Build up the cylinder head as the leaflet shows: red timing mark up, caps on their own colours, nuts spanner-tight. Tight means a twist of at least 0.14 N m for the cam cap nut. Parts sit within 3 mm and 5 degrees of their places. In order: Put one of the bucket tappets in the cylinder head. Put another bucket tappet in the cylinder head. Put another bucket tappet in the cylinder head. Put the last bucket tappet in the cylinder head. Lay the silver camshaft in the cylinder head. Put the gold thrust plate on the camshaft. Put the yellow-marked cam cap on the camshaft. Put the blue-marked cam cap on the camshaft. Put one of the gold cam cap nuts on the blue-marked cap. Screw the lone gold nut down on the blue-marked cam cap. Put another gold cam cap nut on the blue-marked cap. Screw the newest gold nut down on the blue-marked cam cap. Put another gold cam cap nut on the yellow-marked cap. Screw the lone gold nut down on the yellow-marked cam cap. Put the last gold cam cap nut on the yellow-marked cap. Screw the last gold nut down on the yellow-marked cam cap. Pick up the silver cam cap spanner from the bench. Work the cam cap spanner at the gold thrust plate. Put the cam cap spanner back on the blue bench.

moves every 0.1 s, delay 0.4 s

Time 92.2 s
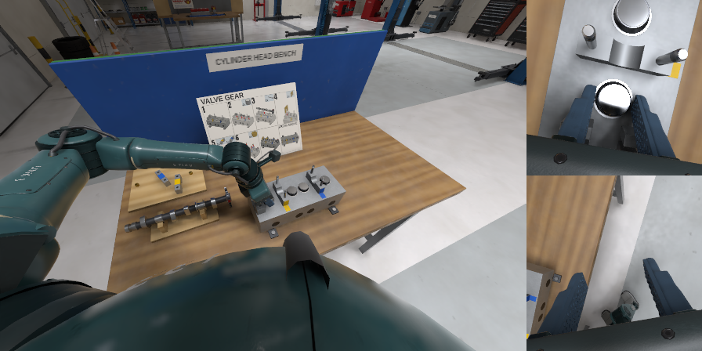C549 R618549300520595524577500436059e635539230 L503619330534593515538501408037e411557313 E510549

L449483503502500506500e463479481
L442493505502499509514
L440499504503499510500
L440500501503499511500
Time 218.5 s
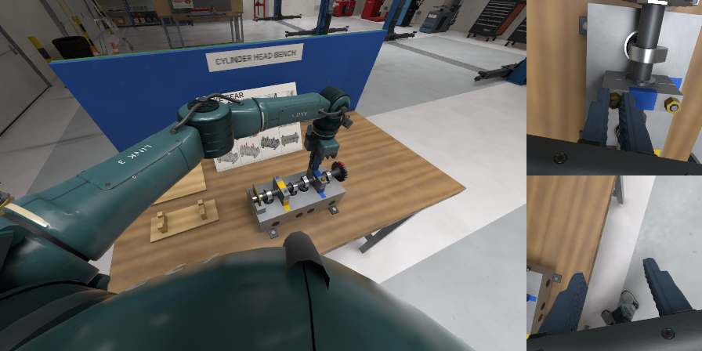C549 R618549300520595524577500436059e635539231 L540606353500600500514500401012e475545316 E510549

hold
L500500500500500500510
L500500500500500500509
hold
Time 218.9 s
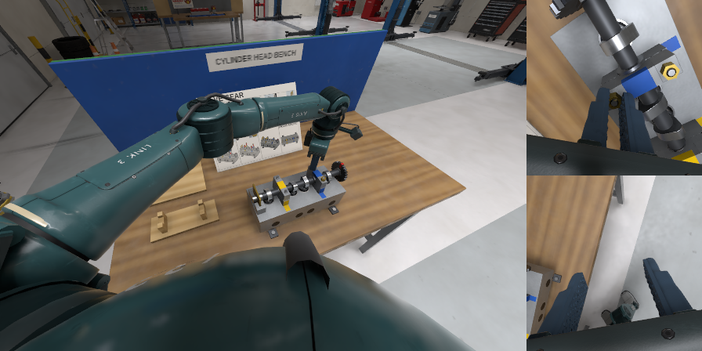C549 R618549300520595524577500436059e635539231 L540606353500600500461500408012e475545317 E510549

hold
L499498500
L493491502500499500500
L484485504500497499500
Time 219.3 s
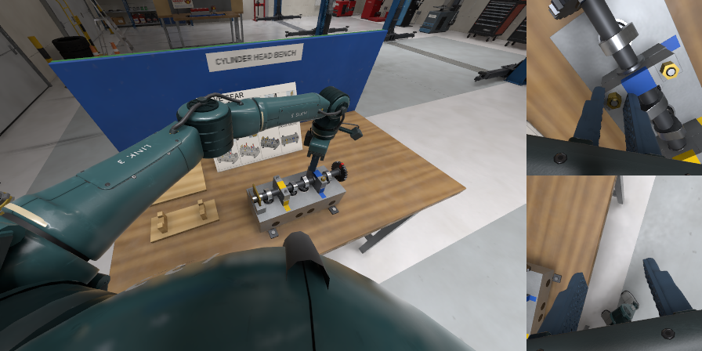C549 R618549300520595524577500436059e635539231 L540606353500600500461500408021e475545317 E510549

L467491507500493498500
L453500510499487498500
L445508512498483498500
L445510513498481497500
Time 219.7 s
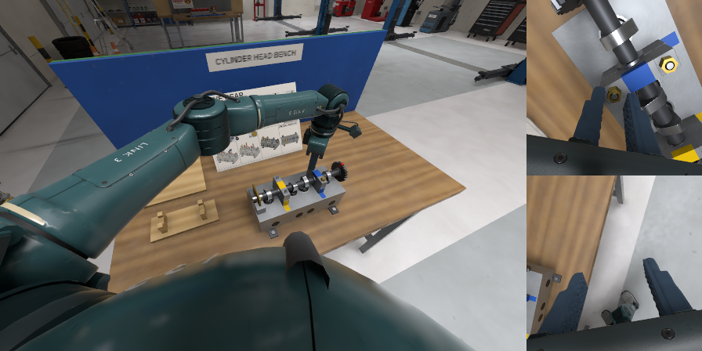C549 R618549300520595524577500436059e635539231 L538604354500600500462500408021e474545317 E510549

L445511512499480497500
L445510512500478496500
L444511513500477496500
L444511514500476496504
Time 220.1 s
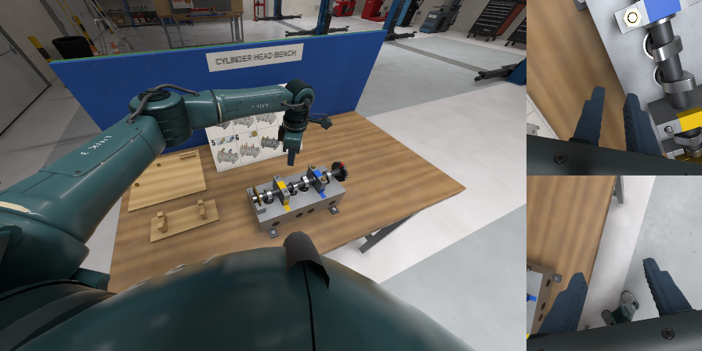C549 R618549300520595524577500437059e636539230 L519604358504600500480500402021e454544322 E510549

L445511513500475496500
L445510513501475496500
L445510513502474496500
L444511514502474496500
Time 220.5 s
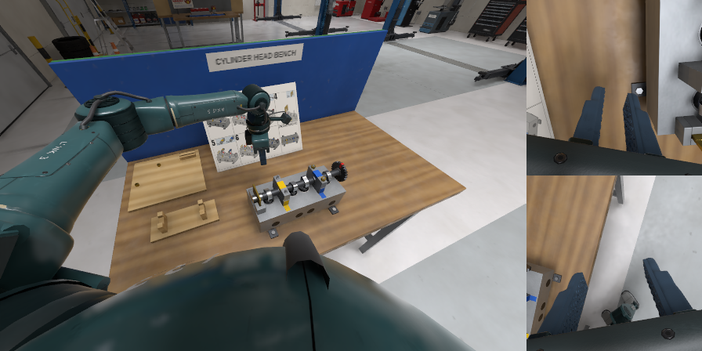C549 R618549300520595524577500437059e636539230 L496608363510600502512501401021e431547321 E510549

L444511514502473496500
L444511514502473497500
L444510514503473497500
L443510514504473497500
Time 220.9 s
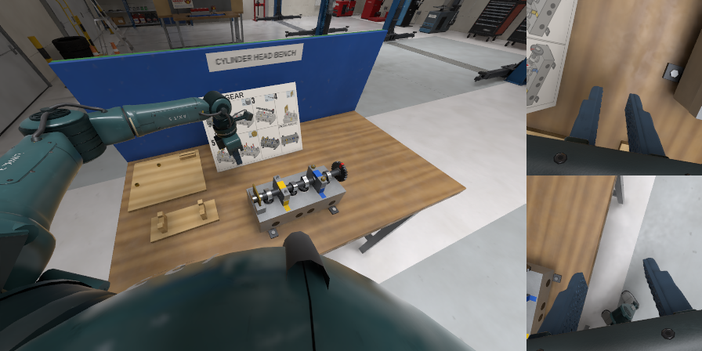C549 R618549300520595524577500436059e635539230 L472613368514599509548501412025e412549315 E510549

L443510514504474498500
L443511514504475498500
L443510514504475498500
L442510513504476499500
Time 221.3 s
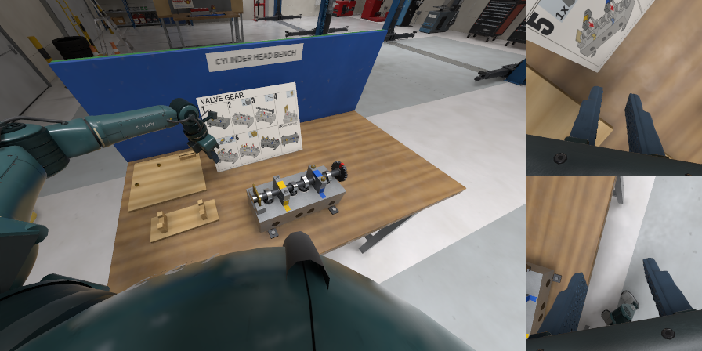C549 R618549300520595524577500436059e635539230 L449617373514597518578500437025e398551306 E510549

L443510513504477500500
L443511513504478500500
L443511513504479500500e496500496
L443511512504481500500
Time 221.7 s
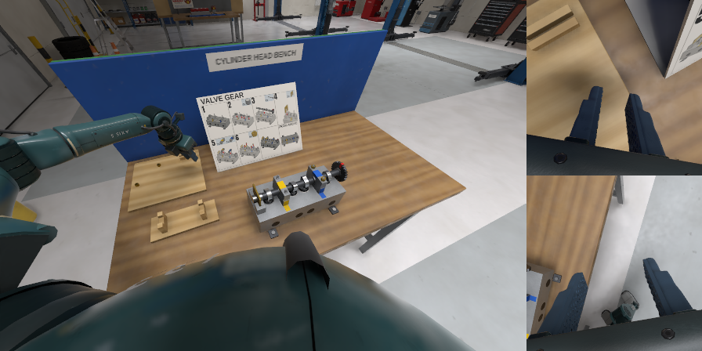C549 R618549300520595524577500436059e635539231 L425621379509596528595500470025e390552298 E510549

L447510512503484500500
L455512509502487500500
L469514507502491501500
L482515504
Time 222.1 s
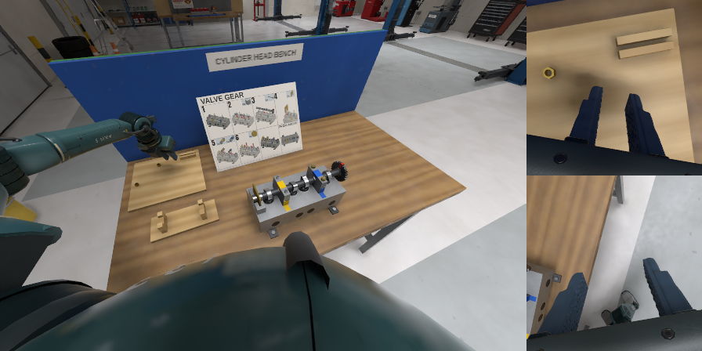C549 R618549300520595524577500436059e635539231 L401626384499594535600500501025e387552295 E510549

L492510502501499501500
hold
hold
hold
